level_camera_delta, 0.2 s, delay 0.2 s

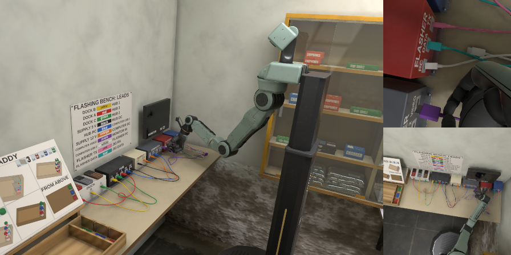R -110 761 1787, -76 52 -38, 30 81 51, 0, tips 21 47 129, 25 64 132, 9 53 79, -14 50 71. Base. Camera 817, 2 31 95, 100 -7 0

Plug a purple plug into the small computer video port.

R501508502538500481501t502503499i501495497m500501501r500500499 B500500500
